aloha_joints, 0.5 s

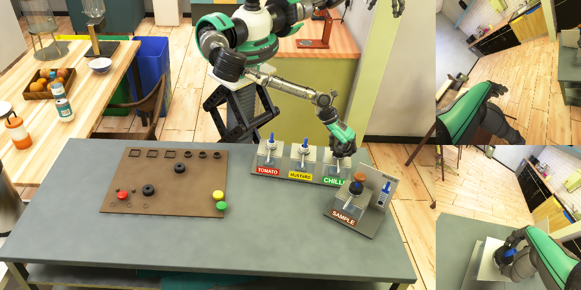R joints 103 33 -118 85 76 -39 47, 603 -102 131, -2 2 -100, 96 29 -1, 34, tips 13 21 124, 24 71 125, 6 70 125, -10 40 60, -21 40 55. L joints 110 86 -61 109 92 -100 23, 381 399 464, 0 0 -100, -100 0 0, 96, tips 15 12 123, 21 -106 124, 4 -106 125, -13 -107 122, -28 -104 102. Torso joints 338. Base. Camera 1083 -1080 985, -59 49 -64, 65 76 -1
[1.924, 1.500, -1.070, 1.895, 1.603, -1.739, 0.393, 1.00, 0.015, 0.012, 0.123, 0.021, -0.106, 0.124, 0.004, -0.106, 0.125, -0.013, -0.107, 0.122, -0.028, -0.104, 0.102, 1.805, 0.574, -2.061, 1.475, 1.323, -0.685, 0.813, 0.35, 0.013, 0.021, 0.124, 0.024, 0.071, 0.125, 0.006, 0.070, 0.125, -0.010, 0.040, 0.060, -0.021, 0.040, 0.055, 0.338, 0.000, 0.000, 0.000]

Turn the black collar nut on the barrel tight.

[1.925, 1.499, -1.070, 1.892, 1.603, -1.739, 0.391, 1.00, 0.015, 0.012, 0.123, 0.021, -0.106, 0.124, 0.004, -0.106, 0.125, -0.013, -0.107, 0.122, -0.028, -0.104, 0.102, 1.830, 0.368, -2.098, 1.411, 1.183, -1.125, 1.649, 0.20, 0.018, 0.050, 0.115, 0.022, 0.055, 0.121, 0.006, 0.056, 0.120, -0.010, 0.041, 0.057, -0.021, 0.041, 0.052, 0.338, 0.000, 0.000, 0.000]
